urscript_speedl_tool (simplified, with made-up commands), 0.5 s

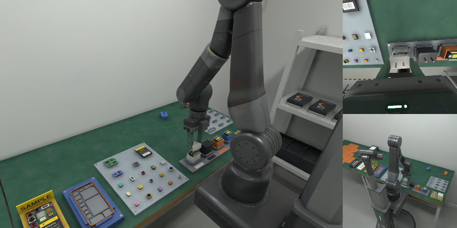R 132 543 736, 2 99 -15, 74 9 66, 51. Base. Camera 643, 3 48 87, 100 -6 0

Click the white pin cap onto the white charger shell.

speedl(in_tool([0.000, 0.003, 0.030, 0.00, 0.00, 0.02]), a=5)
rq_move(160)
set_base([0.000, 0.000, 0.000])
